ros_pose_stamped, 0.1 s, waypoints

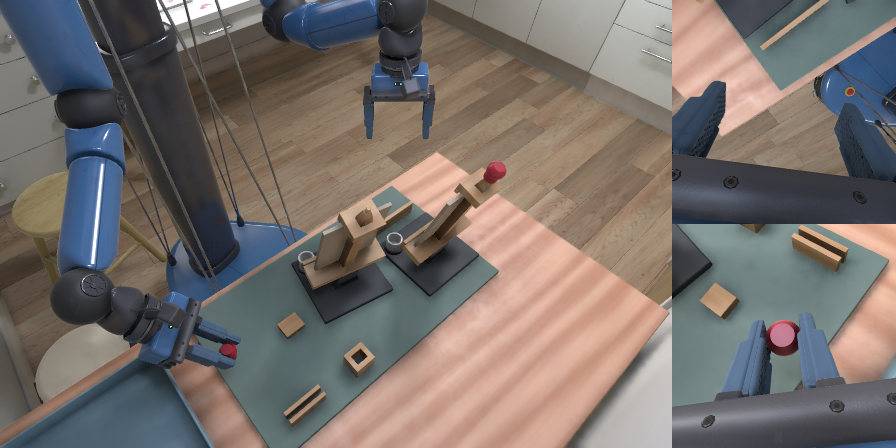R 445 -335 886, 63 38 -68, 51 -86 -1, 27. L 454 142 1020, 11 -3 -99, -86 -50 -8, 94. Base. Camera 742 -450 1542, -37 51 -78, 81 59 0
right_pose: {position: {x: 0.4447, y: -0.3352, z: 0.8857}, orientation: {x: -0.884, y: -0.243, z: -0.384, w: 0.109}}
right_gripper: {position: 0.0265}
left_pose: {position: {x: 0.4545, y: 0.1419, z: 1.0201}, orientation: {x: -0.865, y: 0.498, z: -0.056, w: 0.013}}
left_gripper: {position: 0.0940}
base: {forward: 0.0000, left: 0.0000, turn_left: 0.000}

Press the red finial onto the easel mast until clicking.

right_pose: {position: {x: 0.4763, y: -0.2767, z: 0.9727}, orientation: {x: -0.887, y: -0.251, z: -0.360, w: 0.144}}
right_gripper: {position: 0.0000}
left_pose: {position: {x: 0.4546, y: 0.1421, z: 1.0201}, orientation: {x: -0.864, y: 0.500, z: -0.056, w: 0.014}}
base: {forward: 0.0001, left: 0.0001, turn_left: 0.000}
